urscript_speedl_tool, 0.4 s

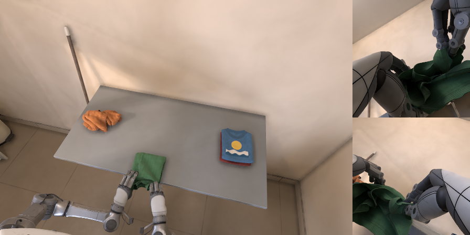R -100 1073 396, -14 47 87, -2 -88 47, 0, tips 18 47 133, 26 61 136, 6 60 136, -11 52 131. L -204 1096 448, 38 22 90, -9 98 -20, 70, tips 11 -7 134, 24 -94 136, 6 -92 135, -11 -92 131. Base. Camera 1104, 1 79 62, 100 -1 0

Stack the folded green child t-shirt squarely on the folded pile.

speedl(in_tool([0.000, 0.000, 0.000, 0.00, 0.00, 0.00]), a=5) # right
rq_move(255) # right
set_thumb([0.000, 0.000, 0.000]) # right
set_index([0.000, 0.000, 0.000]) # right
set_middle([0.000, 0.000, 0.000]) # right
set_ring([0.000, 0.000, 0.000]) # right
speedl(in_tool([-0.001, -0.008, -0.007, -0.02, 0.00, -0.01]), a=5) # left
rq_move(117) # left
set_thumb([0.002, -0.016, 0.000]) # left
set_index([0.002, 0.012, 0.000]) # left
set_middle([0.000, 0.014, 0.000]) # left
set_ring([0.000, 0.014, 0.000]) # left
set_base([0.000, 0.000, 0.000])
